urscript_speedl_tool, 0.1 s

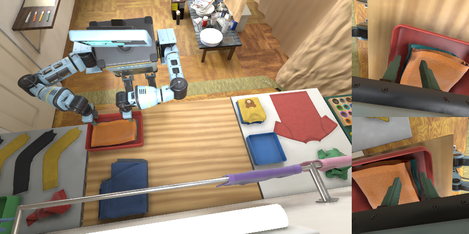R -488 973 439, 1 100 -1, -13 1 99, 41. L -268 975 468, 0 100 0, 14 0 -99, 40. Base. Camera 1835, 2 90 43, 100 -2 0

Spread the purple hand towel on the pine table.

speedl(in_tool([-0.010, -0.005, -0.119, 0.09, -0.03, 0.00]), a=5) # right
rq_move(161) # right
speedl(in_tool([0.002, -0.001, -0.114, -0.11, -0.05, 0.01]), a=5) # left
rq_move(161) # left
set_base([0.000, 0.000, 0.00])
